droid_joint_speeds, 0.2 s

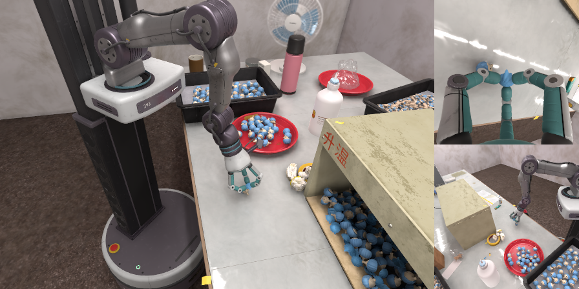R joints -4 66 118 -31 56, 461 29 52, 45 3 -89, 56 -79 25, 18, tips 0 -17 110, 13 8 110, -13 7 111. Torso joints 691. Camera 685 -454 646, -44 63 -64, 83 56 -1

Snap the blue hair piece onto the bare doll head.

[-0.08, 0.08, 0.27, -0.41, 1.27, 0.88, 0.000, 0.000, 0.000, 0.000, 0.000, 0.000, 0.000, 0.000, 0.000, 0.000]
